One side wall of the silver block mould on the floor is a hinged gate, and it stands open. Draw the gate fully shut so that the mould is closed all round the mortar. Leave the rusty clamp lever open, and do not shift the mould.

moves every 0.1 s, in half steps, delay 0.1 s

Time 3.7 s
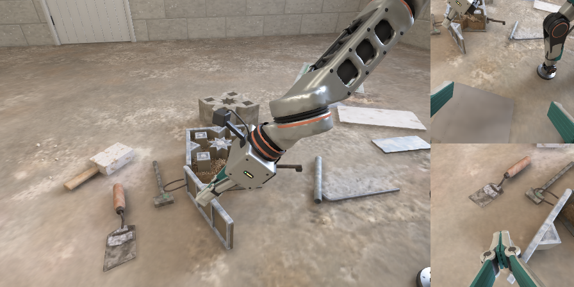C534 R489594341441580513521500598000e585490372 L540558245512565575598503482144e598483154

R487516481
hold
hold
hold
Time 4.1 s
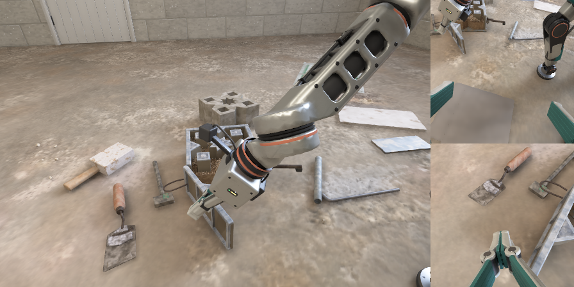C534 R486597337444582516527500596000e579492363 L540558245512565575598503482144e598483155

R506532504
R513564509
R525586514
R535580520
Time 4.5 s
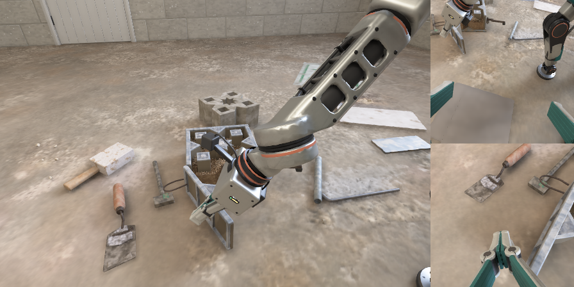C534 R487604338445582516527500596000e578493360 L540558245513565575598502482144e598483155

R552556527500504500500
R566532534500508500500e533502512
R579512547500514498500e557502536
R588504560500518498500e569498546
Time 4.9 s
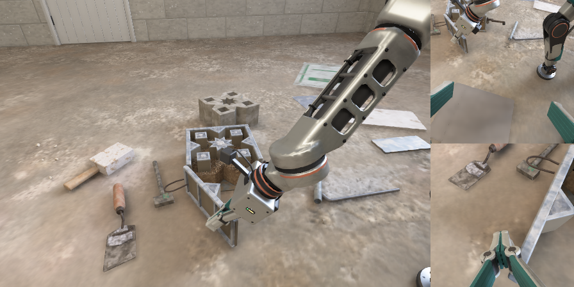C534 R496613343445582517530500596000e578494354 L540558245513565575598503481144e598483155

R587500574500522500500e573496547
R584500583500522500500
R574500593500522500500
R566500596500522500500
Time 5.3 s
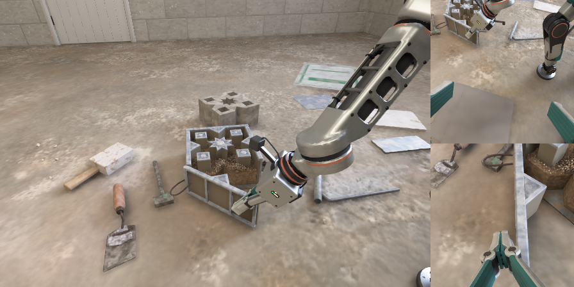C534 R512613356448582524541500591000e591493363 L540558245513565575598502482144e598483155

R554500597500524500500
R544500595500524500500
R530500588500522500500
R521500581500518500500e504490528
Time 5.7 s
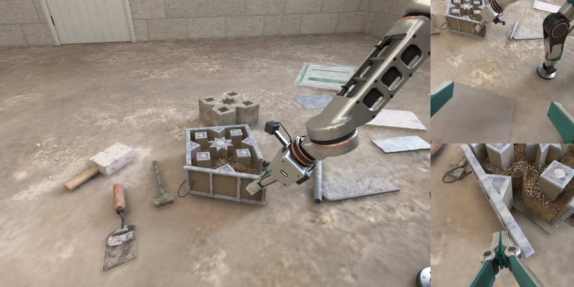C534 R521613373452582530554500584000e598491370 L540558245512565575598503481144e598483154

R514500567e500490526
R510500557500506500500e498490524
R505500546e497494518
R500500534e497496514
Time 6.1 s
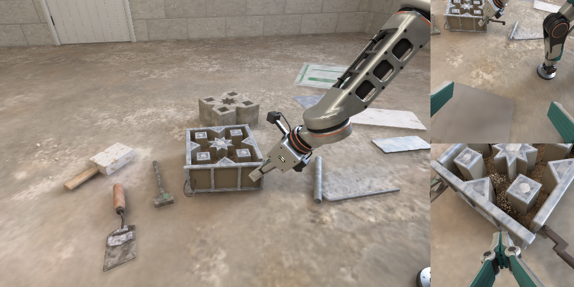C534 R524613385454582533559500581000e599489374 L540558245512565575598503482144e598483155

R499500520e497498508
Re498500504
hold
hold
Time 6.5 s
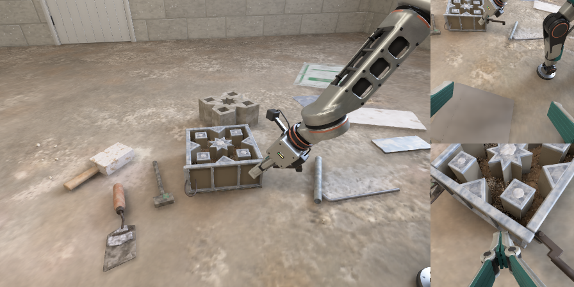C534 R524613387454583533559501581000e599489376 L540558245512565575598503482144e598483155

hold
hold
hold
hold
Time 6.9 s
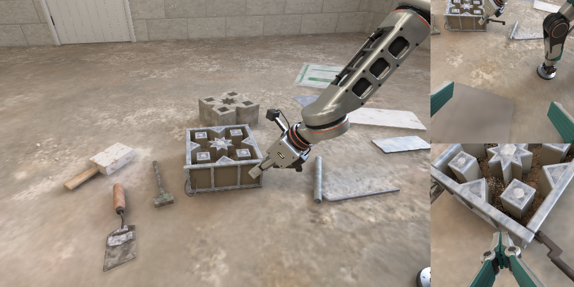C534 R524613387454583533559501581000e599489376 L540558245512565575598503482144e598483155

hold
R503476484
R507448459
R516416443502500500500
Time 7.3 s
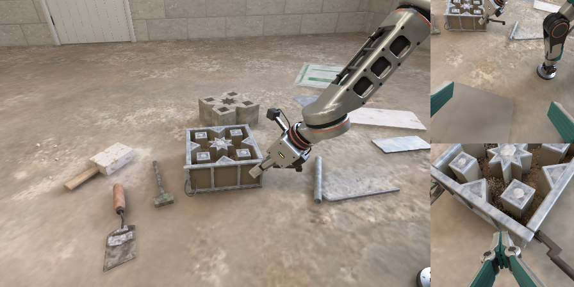C534 R524611386454582534560500580000e600489377 L540558245513565575598502482144e598483155

R526400438502500500540e563468546
R535390446502500500540
R541388447500500500540
R547398451500500500540
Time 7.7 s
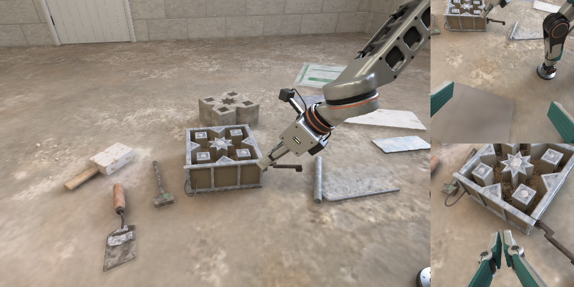C534 R529594376455582534560500580016e610483384 L540558245513565575598502482144e598483155

R543412457500500500540
R530444472500500502540
R515472487500500502540
R504492496500500500540
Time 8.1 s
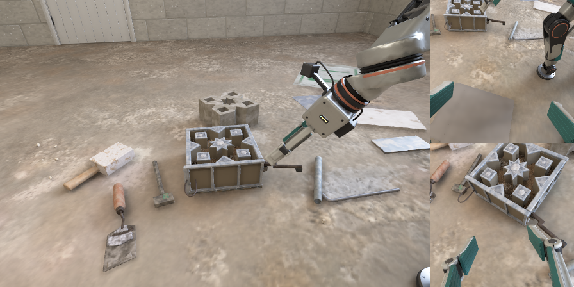C534 R535580369454582533559500580095e620478389 L540558245512565575598503482144e598483154

R500500498502500500540
R500500500502500500532
hold
R500500500500500500500
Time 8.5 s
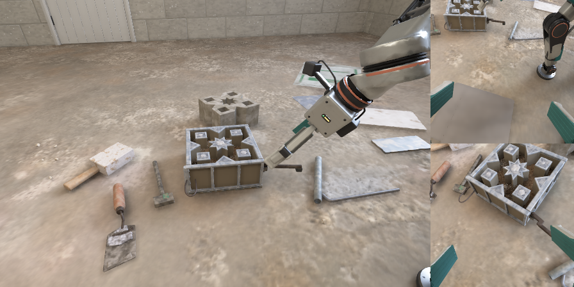C534 R536579369454582534559500580144e621478389 L540558245512565575598503481144e598483154

R500500500
hold
hold
hold
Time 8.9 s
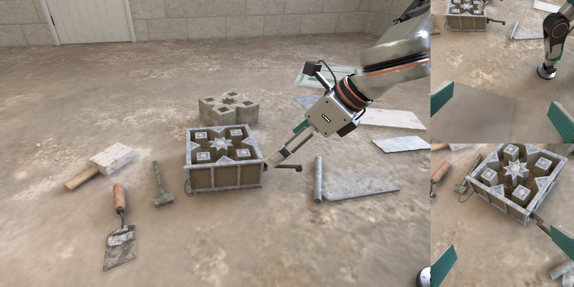C534 R536579369454582534559500580144e621478389 L540558245512565575598503482144e598483154

hold
hold
hold
hold
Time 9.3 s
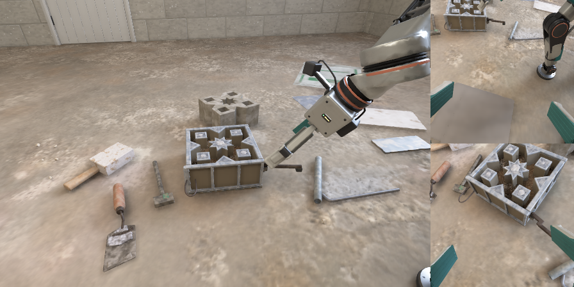C534 R536579369454582534559500580144e621478389 L540558245512565575598503482144e598483154

done
